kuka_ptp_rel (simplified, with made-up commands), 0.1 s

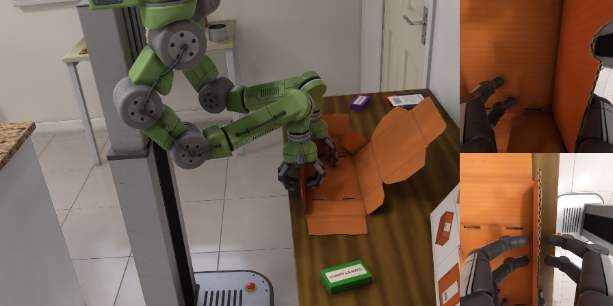R joints -23 -43 65 80 134 127 -22, 345 -86 35, 2 -1 -100, -100 0 -2, 24, tips 18 -19 130, 18 21 131, -18 19 131, -18 -20 131. L joints -21 -22 42 86 131 132 149, 391 82 15, 2 1 -100, -100 5 -2, 93, tips 18 48 147, 18 -61 146, -18 -45 145, -18 48 147. Torso joints 734. Base. Camera 295 -1318 849, -10 87 -49, 99 6 -11

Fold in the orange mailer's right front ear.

R: PTP_REL {A1 2.51, A2 -1.31, A3 -0.54, A4 1.26, A5 0.66, A6 -1.43, A7 -1.41}
R: GRIP(24.1)
L: PTP_REL {A1 -0.01, A2 -0.06, A3 0.01, A4 0.06, A5 -0.01, A6 0.01, A7 0.01}
L: GRIP(71.4)
L: SET_middle({middle_x 0.0, middle_y 1.2, middle_z 0.0})
